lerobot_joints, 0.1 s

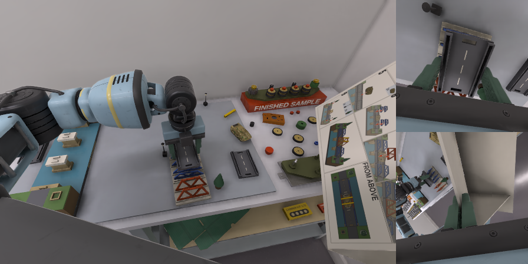R joints 127 62 -83 79 -56 101 -146, 480 -365 1256, 5 51 -86, -7 -86 -51, 3. L joints 93 35 -84 101 -100 90 95, 469 150 949, 0 -1 -100, 49 -87 1, 67. Torso joints 481. Base. Head 15 46. Camera 138 21 1404, 67 18 -72, 26 -97 0
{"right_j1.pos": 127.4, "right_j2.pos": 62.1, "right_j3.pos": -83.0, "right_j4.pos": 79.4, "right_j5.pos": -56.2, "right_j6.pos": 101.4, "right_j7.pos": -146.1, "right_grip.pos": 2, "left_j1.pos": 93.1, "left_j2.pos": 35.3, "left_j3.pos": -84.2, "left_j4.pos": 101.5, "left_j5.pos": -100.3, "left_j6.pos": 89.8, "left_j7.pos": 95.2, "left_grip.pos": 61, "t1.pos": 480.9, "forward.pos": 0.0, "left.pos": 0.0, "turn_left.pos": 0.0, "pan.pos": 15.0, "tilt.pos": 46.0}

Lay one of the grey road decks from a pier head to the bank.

{"right_j1.pos": 127.2, "right_j2.pos": 62.2, "right_j3.pos": -83.1, "right_j4.pos": 79.4, "right_j5.pos": -56.1, "right_j6.pos": 101.2, "right_j7.pos": -146.2, "right_grip.pos": 3, "left_j1.pos": 93.3, "left_j2.pos": 44.4, "left_j3.pos": -85.0, "left_j4.pos": 108.5, "left_j5.pos": -99.4, "left_j6.pos": 88.5, "left_j7.pos": 92.9, "left_grip.pos": 56, "t1.pos": 481.7, "forward.pos": 0.0, "left.pos": -0.1, "turn_left.pos": 0.0, "pan.pos": 15.0, "tilt.pos": 46.0}
